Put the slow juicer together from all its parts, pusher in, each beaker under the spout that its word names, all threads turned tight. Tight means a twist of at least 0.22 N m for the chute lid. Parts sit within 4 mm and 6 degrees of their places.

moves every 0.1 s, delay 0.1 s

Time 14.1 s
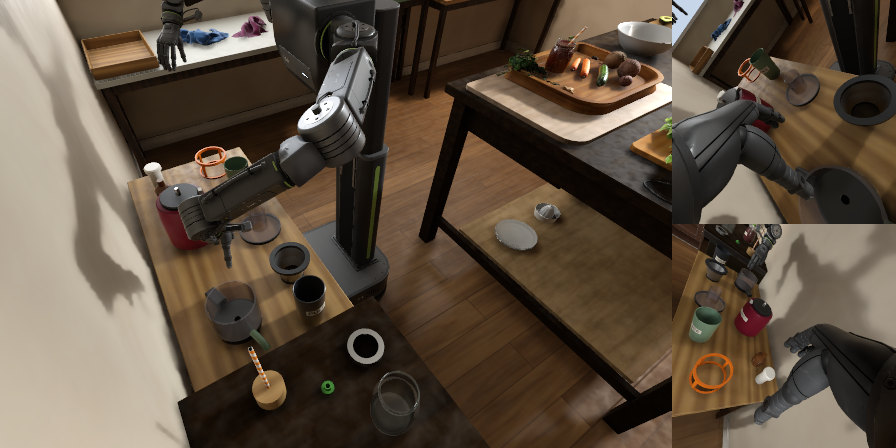C547 R367629557499599486492486401080t513490603i518589604m503590605r489590602l476588586e428577626 L433669388503599484515483402080t513511603i520411604m505410605r492467556l482467551e494585388

L499501487492515500500e482487504
L500499491495509500500
L501499495497505500500
hold
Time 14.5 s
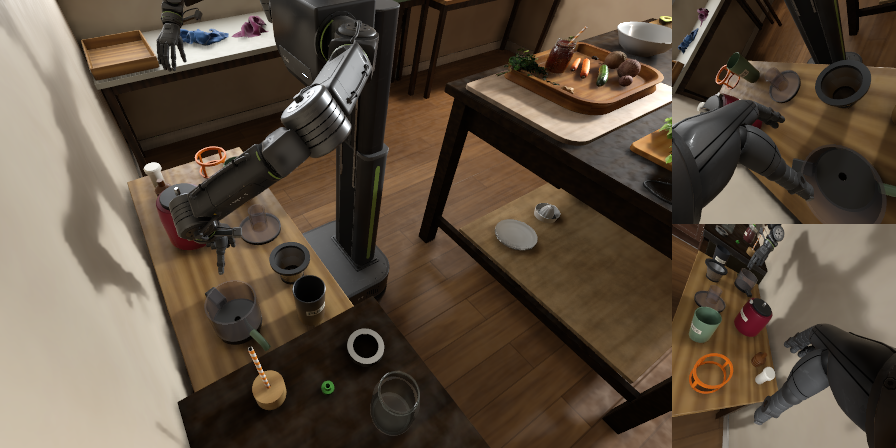C547 R367629557499599486492486401080t513490603i518589604m503590605r489590602l476588586e428577626 L432669384500597477502477403080t513511603i520411604m505410605r492467556l482467551e489582389

hold
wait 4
L502499501
hold
hold
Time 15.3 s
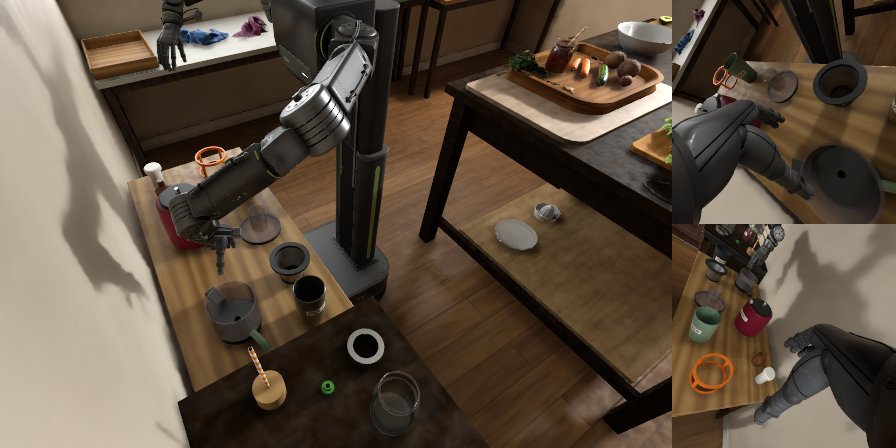C547 R367629557499599486492486401080t513490603i518589604m503590605r489590602l476588586e428577626 L432669384500597476501476403080t513511603i520411604m505410605r492467556l482467551e489582389

hold
hold
Lt500495501i500508501m500506500
Lt500489501i500514501m500511500
Lt500489501i500514501m500512500
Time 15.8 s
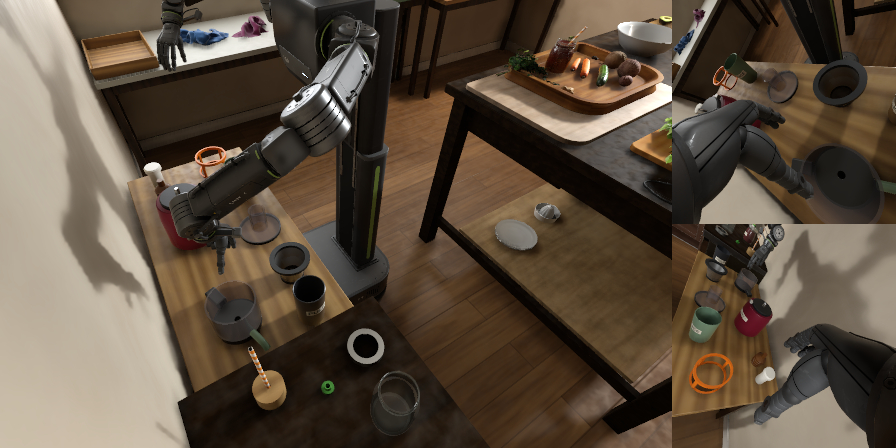C547 R367629557499599486492486401080t513490603i518589604m503590605r489590602l476588586e428577626 L432669384500597476501476403076t513506604i520419605m505416605r492467556l482467551e489582389

Lt500487500i500511500m500512500
Lt500488500i500511500m500512500
Lt500488500i500511500m500512500
Lt500487500i500510500m500512500
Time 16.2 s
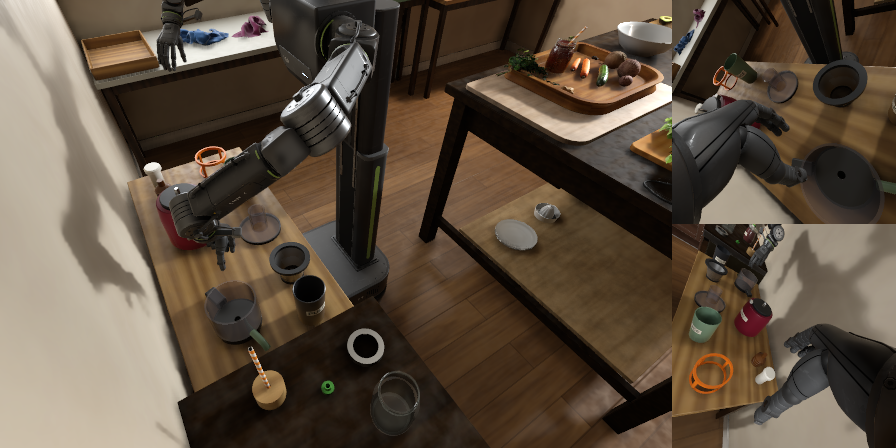C547 R367629557499599486492486401080t513490603i518589604m503590605r489590602l476588586e428577626 L432669384500597476501476403046t513491605i520433606m505431605r492467556l482467551e489582389

Lt500495500i500501500m500502500r500500499l501500499
Lt501485498i500506499m500506499r500500498l501500498
Lt500499500i500502500m500503500r500499500l501500500
Lt500495499i500505499m500504499r500499500
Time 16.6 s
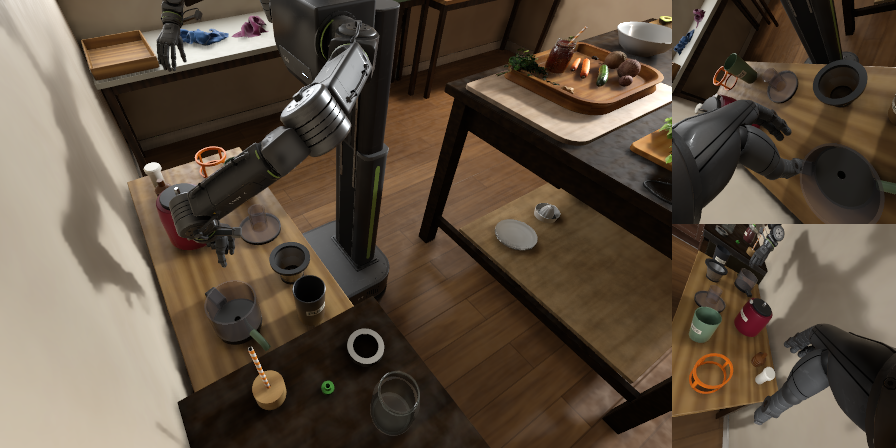C547 R367629557499599486492486401080t513490603i518589604m503590605r489590602l476588586e428577626 L432669384500597476501476403027t513479604i520440605m505438605r492467555l482467549e489582389

Lt501486496i499509498m500509497r500499498l500500499
Lt500502500i500499500m500501500r500500501l499500500
Lm500499501r500500501
Ll500500501
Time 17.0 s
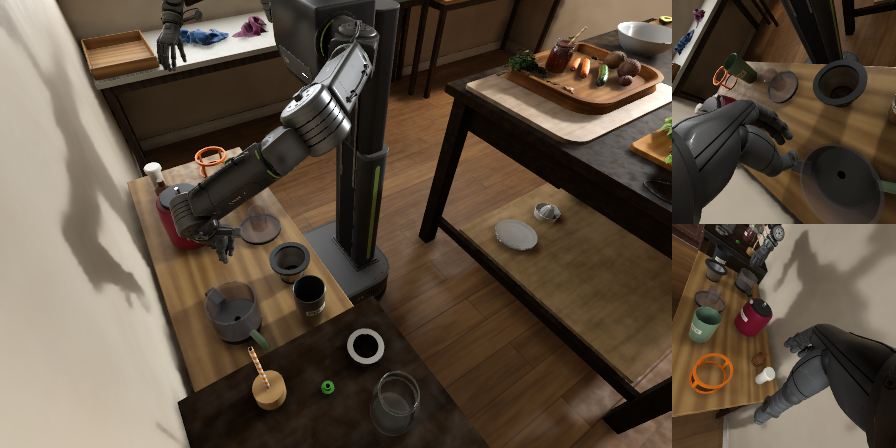C547 R367629557499599486492486401080t513490603i518589604m503590605r489590602l476588586e428577626 L432669384500597476501476403023t513478603i520441605m505442604r492466555l482467550e489582389

Lm500498501
L501506500
L501517500e495516501
L501533500e494529503
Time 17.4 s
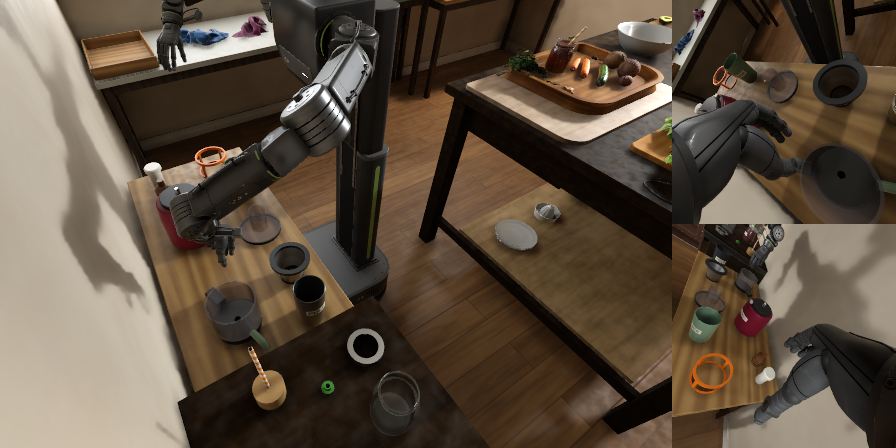C547 R367629557499599486492486401080t513490603i518589604m503590605r489590602l476588586e428577626 L432671384500597476501476403030t513482604i520439605m505440605r492466556l482467550e489583389

L502548499e492539506
L503554499
L503553499
L502546500
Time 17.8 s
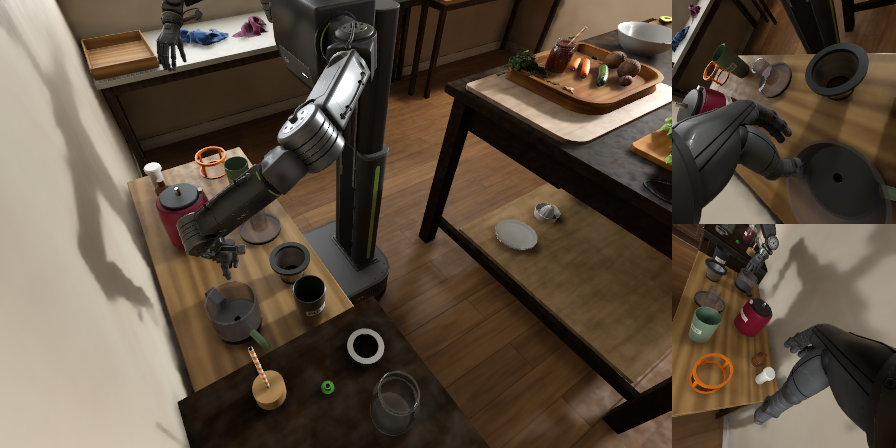C547 R367629557499599486492486401080t513490603i518589604m503590605r489590602l476588586e428577626 L432686384500597476501476403030t513482604i520439605m505440605r492466556l482467550e486595392

L502538501
L502532501499500500500
L501529501
L501523500
